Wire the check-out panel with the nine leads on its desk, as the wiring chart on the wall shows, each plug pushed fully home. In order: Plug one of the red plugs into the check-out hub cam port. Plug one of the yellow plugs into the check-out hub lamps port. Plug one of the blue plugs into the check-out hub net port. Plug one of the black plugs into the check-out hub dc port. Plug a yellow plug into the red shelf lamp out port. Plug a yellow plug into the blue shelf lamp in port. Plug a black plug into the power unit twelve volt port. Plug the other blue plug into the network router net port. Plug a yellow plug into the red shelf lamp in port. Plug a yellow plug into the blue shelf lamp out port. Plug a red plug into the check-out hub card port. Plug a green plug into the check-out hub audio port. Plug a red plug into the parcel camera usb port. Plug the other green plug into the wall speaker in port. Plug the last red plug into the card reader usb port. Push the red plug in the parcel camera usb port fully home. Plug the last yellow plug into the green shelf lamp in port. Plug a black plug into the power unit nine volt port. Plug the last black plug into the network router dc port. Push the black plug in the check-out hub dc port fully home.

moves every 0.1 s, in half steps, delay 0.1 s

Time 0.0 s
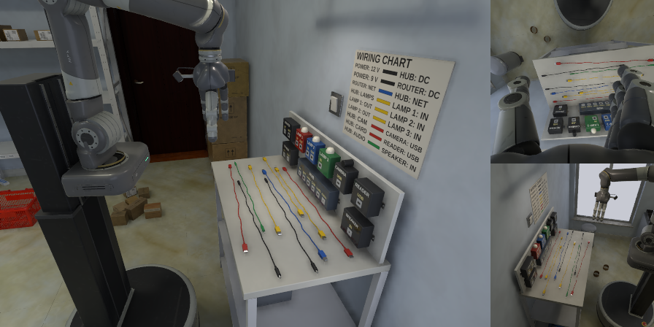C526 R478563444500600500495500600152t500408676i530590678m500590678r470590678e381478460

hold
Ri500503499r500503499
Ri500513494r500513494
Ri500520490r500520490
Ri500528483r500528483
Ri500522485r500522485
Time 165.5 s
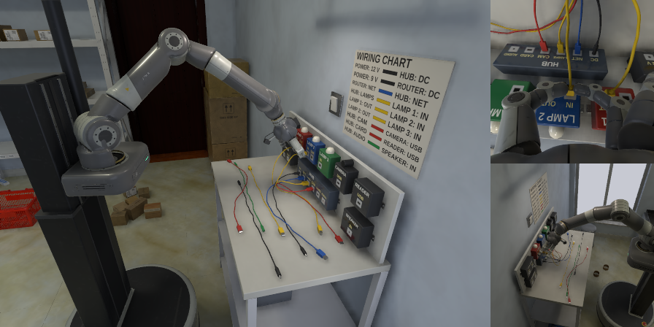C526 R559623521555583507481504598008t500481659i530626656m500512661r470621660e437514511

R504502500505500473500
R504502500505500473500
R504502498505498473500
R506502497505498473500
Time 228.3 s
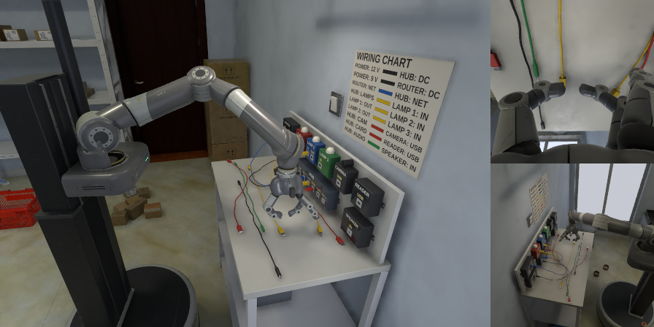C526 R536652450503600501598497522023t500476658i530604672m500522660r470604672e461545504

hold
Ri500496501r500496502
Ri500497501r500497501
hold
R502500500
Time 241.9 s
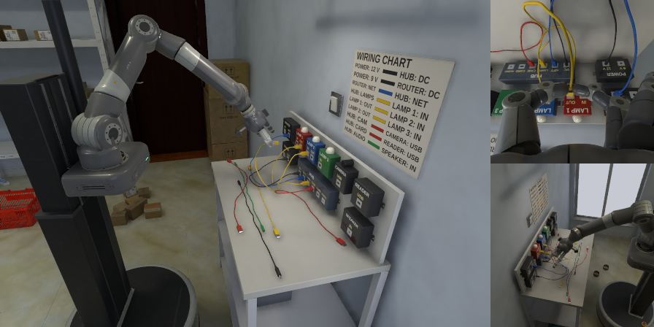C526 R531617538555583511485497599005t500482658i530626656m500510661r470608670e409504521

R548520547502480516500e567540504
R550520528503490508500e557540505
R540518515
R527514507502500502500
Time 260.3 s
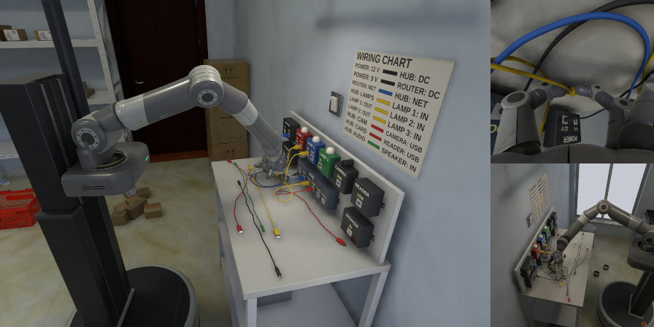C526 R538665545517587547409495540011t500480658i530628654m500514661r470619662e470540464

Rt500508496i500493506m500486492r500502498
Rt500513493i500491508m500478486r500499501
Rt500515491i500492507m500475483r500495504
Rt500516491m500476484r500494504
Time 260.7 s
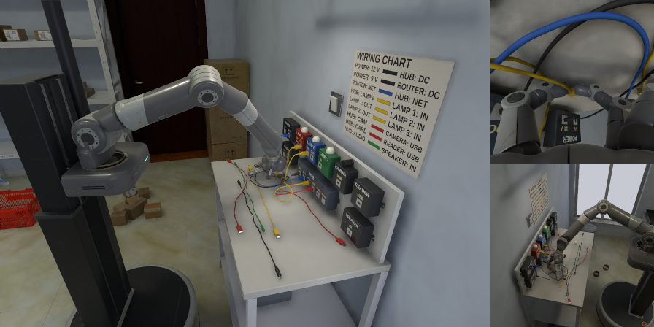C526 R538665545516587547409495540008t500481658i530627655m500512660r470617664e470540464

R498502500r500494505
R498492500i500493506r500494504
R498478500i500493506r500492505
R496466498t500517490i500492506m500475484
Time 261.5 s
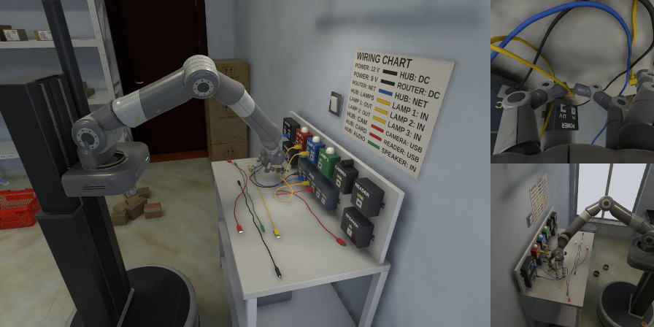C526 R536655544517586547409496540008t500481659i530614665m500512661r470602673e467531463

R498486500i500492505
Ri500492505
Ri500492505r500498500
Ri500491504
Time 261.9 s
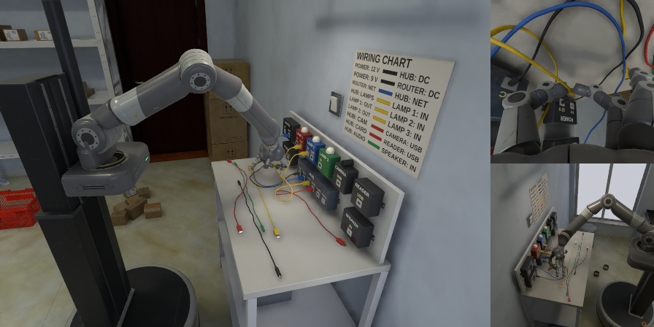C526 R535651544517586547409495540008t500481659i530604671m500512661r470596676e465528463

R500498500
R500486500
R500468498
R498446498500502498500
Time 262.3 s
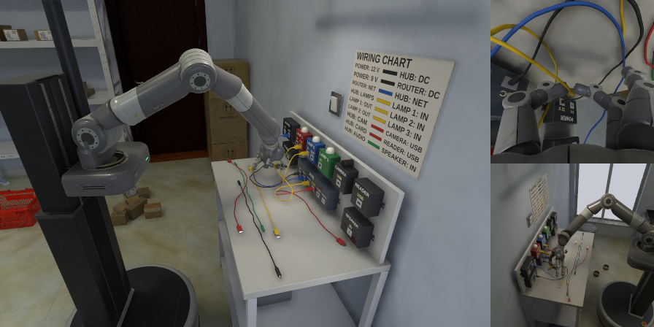C526 R535650544517586548409495540008t500481659i530595676m500512661r470595676e465528463

R496430500
R496414500500502500500
R498402500500502500500
R498396500498504498500t500510494i500499501m500484491
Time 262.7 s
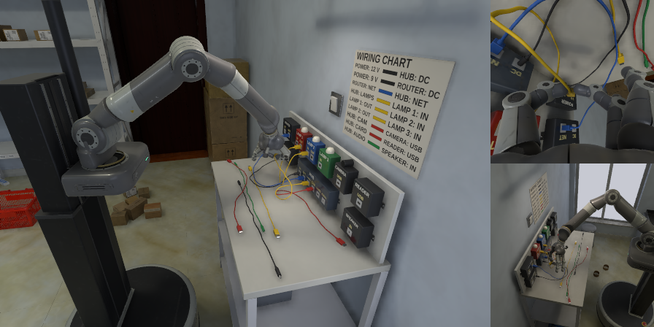C526 R535635544518586547409496542008t500481659i530595676m500512661r470595676e459518462

R496402500498506498500t500512493m500482489e448442516
R492424501494516497500t500513492m500480487e444444533
R490450501491526493500t500515491m500477485e440446550
R490474503489532491500t500516490m500475484e441456562
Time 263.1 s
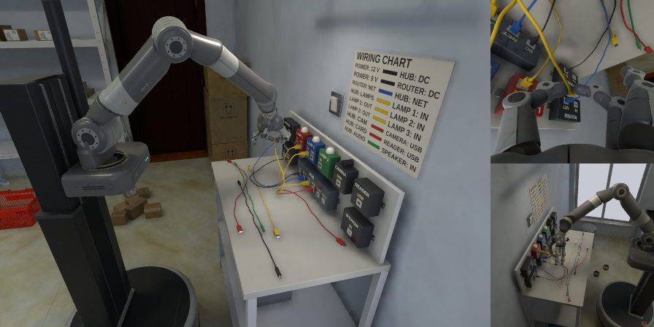C526 R534615544523587544412499548008t500481659i530594676m500512661r470595676e447505465

R490490503487534492500t500517490m500474483
R492498501487532490500
R492498501487532490500t500517489e452482570
R490498501487534490500e456488568
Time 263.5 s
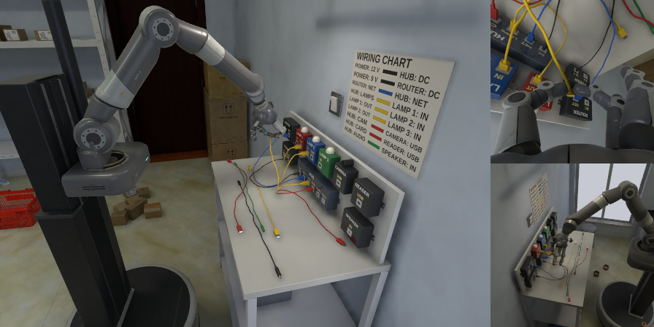C526 R532611544538588529427509567007t500481659i530594676m500512661r470595676e435498479

R490498503487534490500e456496570
R490500503487534490500e458502572
R492500503487534490500
R492500503487534490500
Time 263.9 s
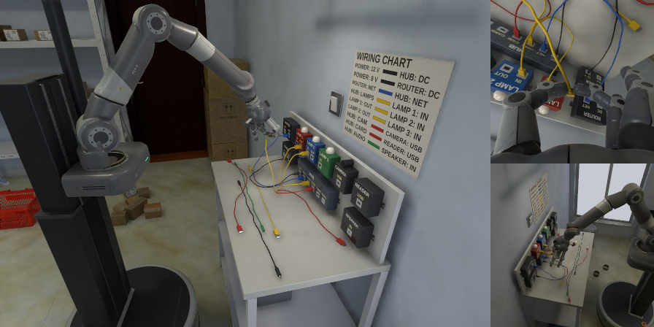C526 R530611544549586511447520582007t500481659i530594676m500512661r470595676e426496493

R492502503487534490500
R492510503487532490500
R494520503485530490500
R496532502477522491500
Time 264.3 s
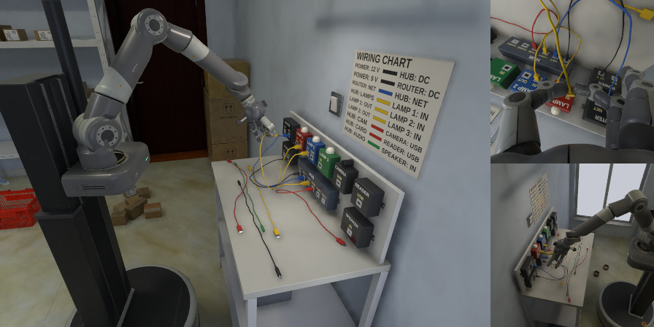C526 R529611544555583491470530590007t500481659i530594676m500512661r470595676e419500508

R500536504471512491500
R504528503467504492500
R506514503465500492500
R504508503463500490500t500516490m500476484r500499501
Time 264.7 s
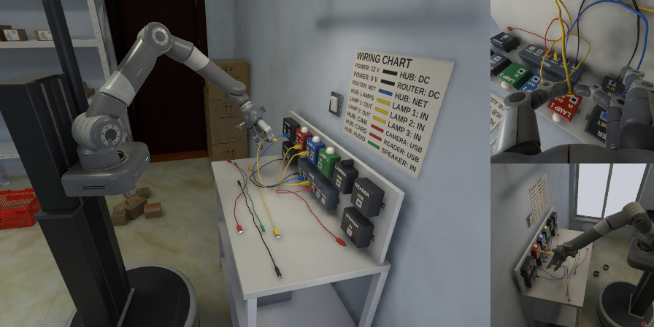C526 R529617544558575469482549585007t500481659i530594676m500512661r470595676e418511523

R504508503463500490500t500517489m500474482
R506508503465500490500
R506508503465500490500
R506506501465500490500
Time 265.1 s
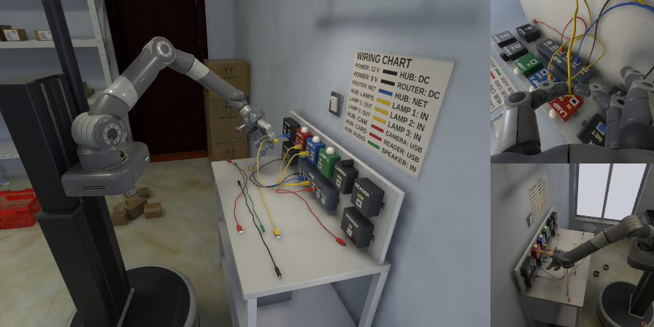C526 R530618544562561451486571569007t500481659i530594676m500512661r470594677e416523535

R504508503465500490500
R506508501465500492500t500516490m500476484
R506508501465500492500m500475483
R506508501465500490500m500476484
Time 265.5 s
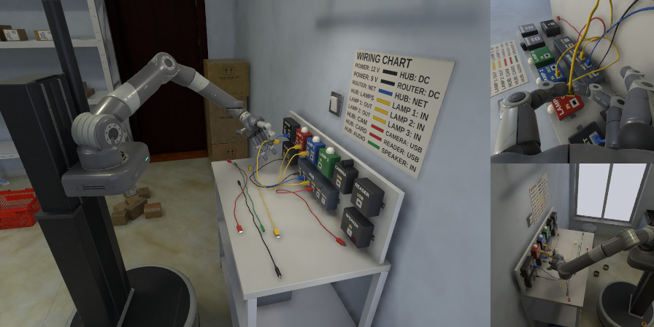C526 R532619545566541437490587547007t500481659i530594676m500512661r470594677e415538544

R506508501463500490500m500475483
R506508501463500490500t500517489m500474482
R508510501465500490500
R517510504469500492500
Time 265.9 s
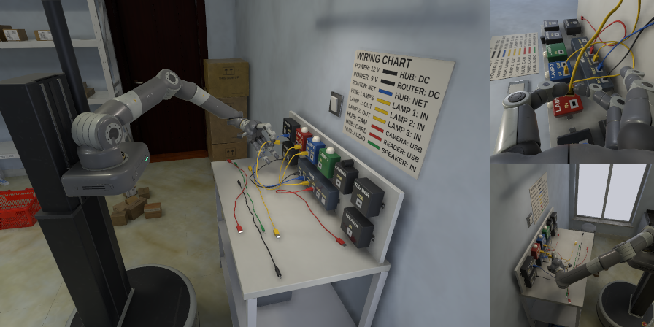C526 R533621545567519429496598522007t500481659i530594676m500512661r470594677e415556550

R529510505475500493500
R543510507485500496500t500516490m500476484
R549510508m500475483
R539508507t500513492i500499500m500480487r500499500
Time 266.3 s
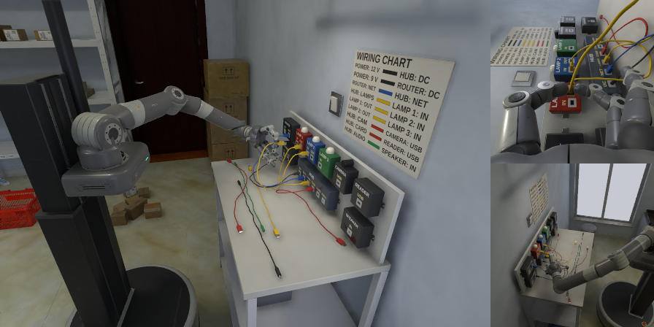C526 R539622546568502426501600504007t500481659i530594676m500512661r470594677e420573549

R527504505498498500500t500512493m500482489
R517500504t500511494i500498501m500484491r500499500
R508500501t500510495i500500501m500486492
R504500502i500501500r500501500
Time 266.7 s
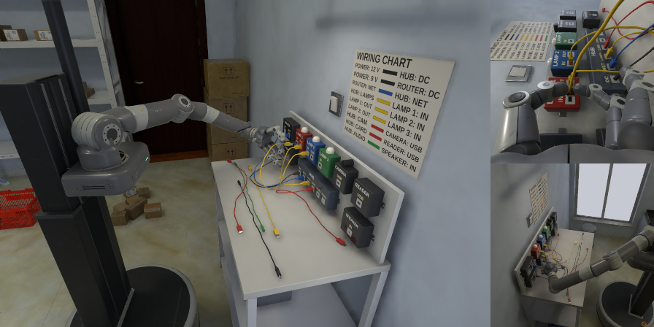C526 R546624548568501427501600503007t500481659i530593677m500512661r470593677e427579546

hold
hold
hold
hold
R500500500502498496500
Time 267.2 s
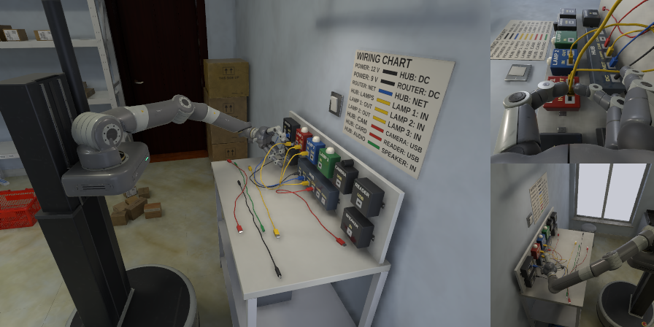C526 R546624548568501427501600503007t500482660i530594677m500512662r470594677e427580546

R500498500501494494500
R502498500499490490500
R502498500499488488500
R502500500499488488500t500510494m500484491r500501500
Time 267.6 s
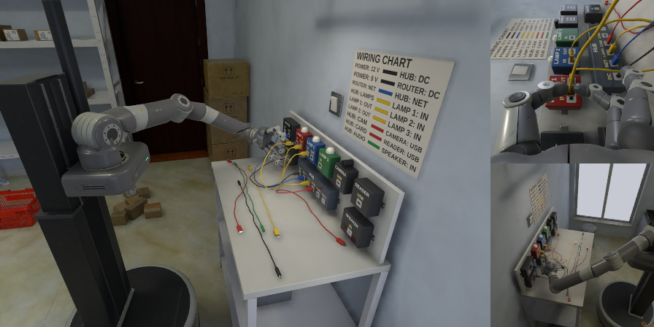C526 R547623548571498430506600503007t500482660i530594677m500512662r470594677e425579547

R502498500499490490500t500512493m500482489
R500500500499494492500t500513492m500480487
R502500500499496494500m500481488r500499500
Rt500510494i500499500m500485491
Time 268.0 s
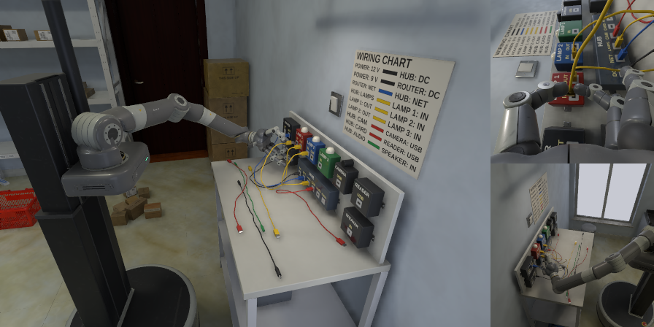C526 R547623548576492435513599503007t500482660i530594677m500512662r470595677e421579549

R500498500500498498500
hold
Ri500501500
hold
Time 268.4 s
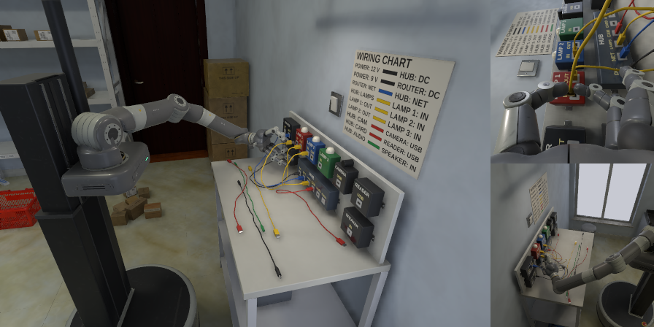C526 R547623548577490436515599503007t500482660i530594677m500512662r470594677e421580549

hold
R498500498
R485500496
R473500495502500502500
R468494498508500503500
R470490500517498504500
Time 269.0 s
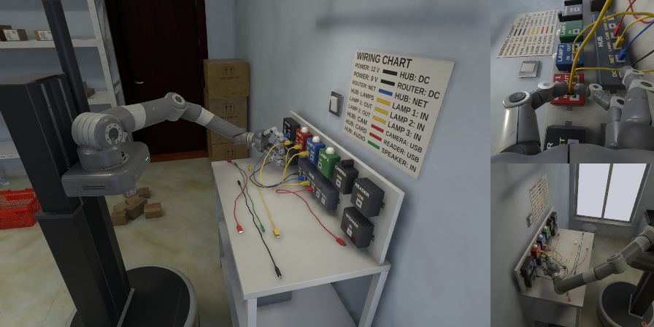C526 R544623548577491436514599503007t500482660i530594677m500512662r470594677e418577550

R483486506527498507500m500484491r500501500
R495484513531498510500m500485491
R504482514534498512500t500511493m500483490
R504484514536498512500t500513492m500481488
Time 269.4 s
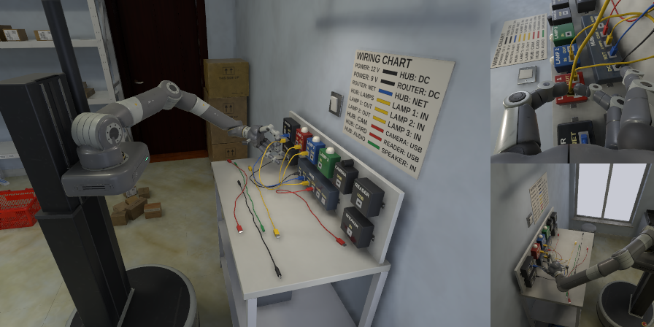C526 R540621549578506438510597521007t500482660i530594677m500512662r470595677e414563551

R501482512535496510500t500514491m500479486
R501484510533496510500t500516490m500476484
R500486504533498510500t500517489m500474482
R500486498533498510500t500518489m500473482
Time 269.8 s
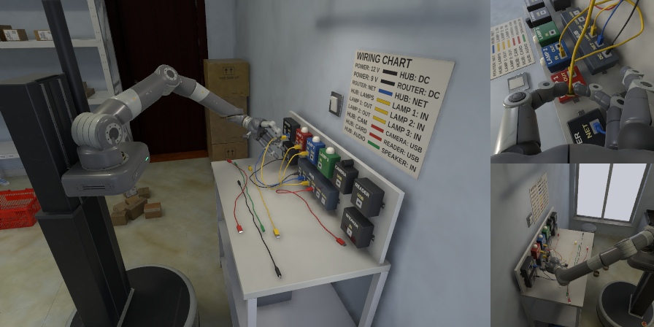C526 R541618552578527444502589546007t500482660i530594677m500512662r470595677e415547547

R498486496534496512500
R498486496536496512500
R499488492536496512500
R499488492533496510500
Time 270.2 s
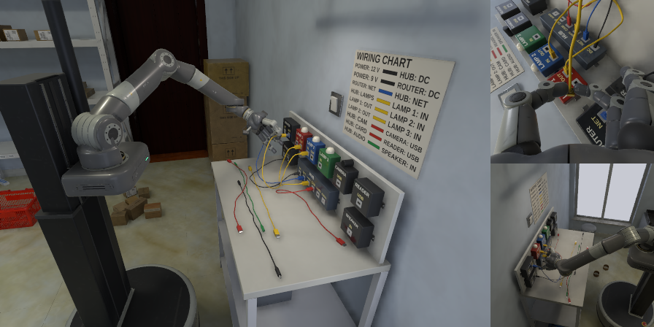C526 R541616552577546455494574567007t500482660i530594677m500512662r470595677e416531540

R499488494533496510500
R497488494536496512500
R499488492536496512500
R497488494535496510500
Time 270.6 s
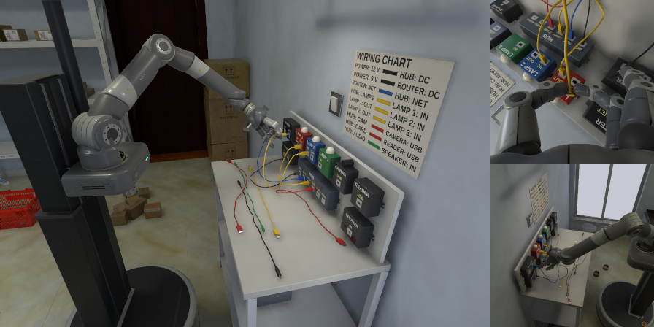C526 R540614551574561471487554583007t500482660i530594677m500512662r470594677e417517530

R497486494535498510500
R497484494538498512500
R499484494538496512500
R499482494539496509500
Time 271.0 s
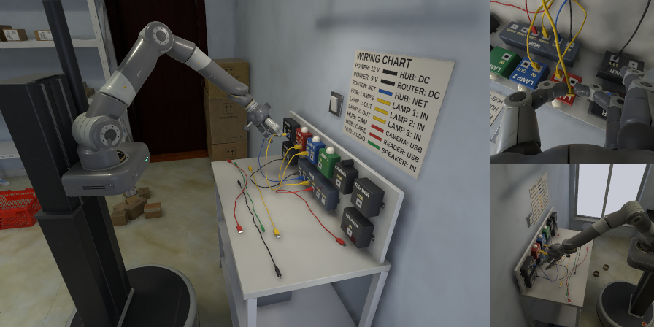C526 R540613550569572489483532593007t500482660i530594677m500512662r470591678e420508518

R497492492533496510500
R497496494527496509500
R497498494521496506500
R497498494515498504500
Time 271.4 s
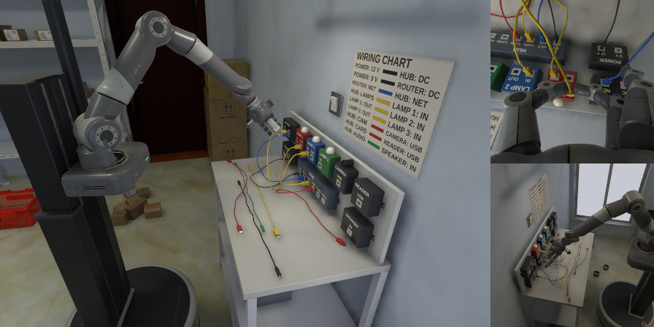C526 R539610550564576509479507597007t500482660i530594677m500512662r470594677e424500505

Rt500517489m500474483
Rt500514491i500498501m500479487r500498500
R500502500t500510494i500497501m500485491
Ri500498500
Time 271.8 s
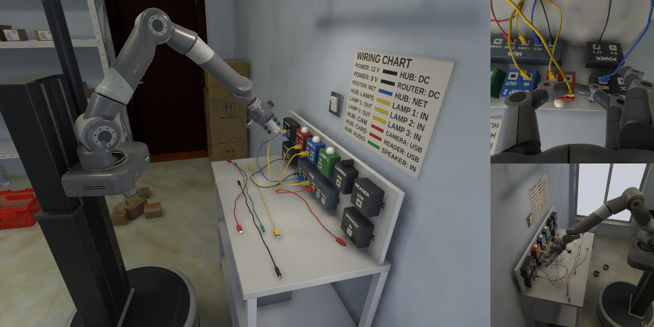C526 R539609549563576514478500598007t500482660i530594677m500512662r470594677e425499501

Ri500500499r500501500
Ri500502499
R496504498500498500500
R488510499500492500500
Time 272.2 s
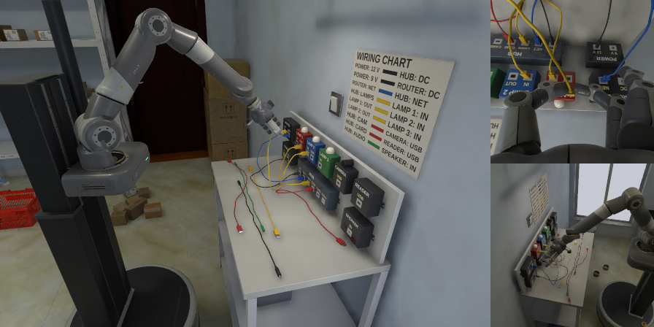C526 R539609549563577514478500598007t500482660i530592677m500512662r470594677e425499501

R478516501498486498500
R468524502498480496500
R456534503498474496500
R448540502496468498500
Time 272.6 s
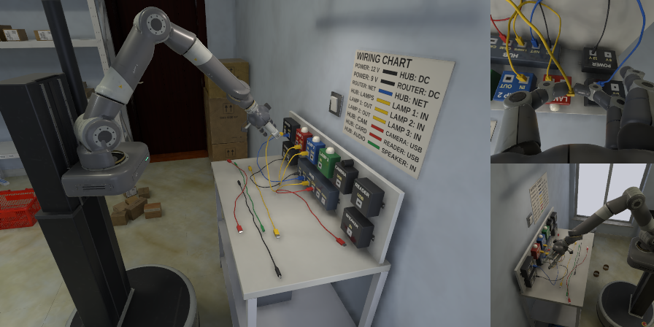C526 R535613549562576520468502595007t500482660i530594677m500512662r470594677e424498501

R448540502496466500500t500512493i500501500m500482489r500501499
R450538502496466500500t500513492m500480487
R450536502497466504500t500515491m500478486
R450534502495464507500t500516490m500476484
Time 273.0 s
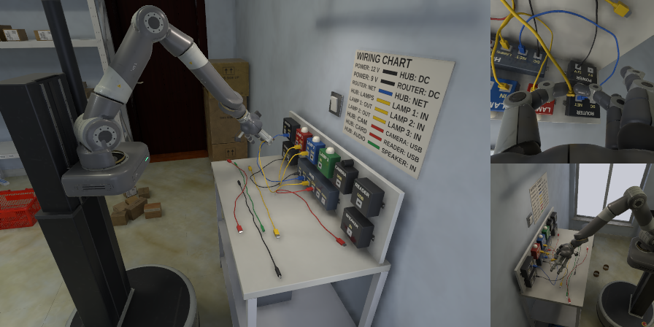C526 R524622550556576532446505584007t500482660i530595676m500512662r470594676e423497500

R456530499495466507500t500518489m500474482
R454532502497466506500t500518488m500473481
R454532504497466506500
R460526503497470506500
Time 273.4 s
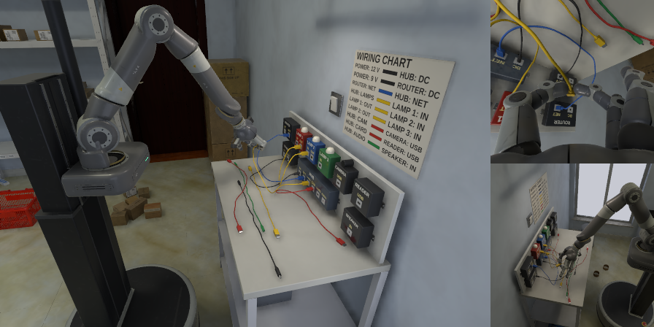C526 R513629551543580542426505567007t500482660i530595676m500512662r470595676e431497488

R466522502497472506500e530510464
R460528501497470506500e516510496
R454532504497468506500
R454532504497466506500
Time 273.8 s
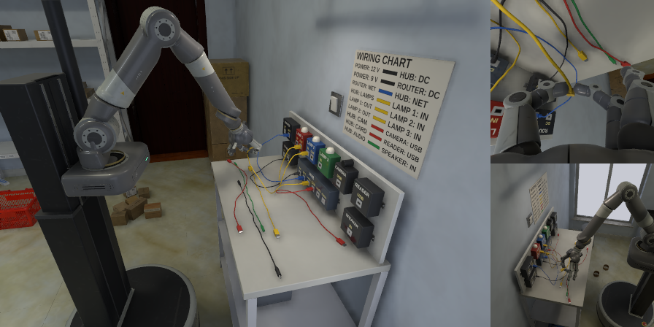C526 R503635552530583548412504548007t500482660i530595677m500512662r470595676e437499481

R454534502495466507500
R454538502495466507500
R454542504497466506500
R456548503499466506500
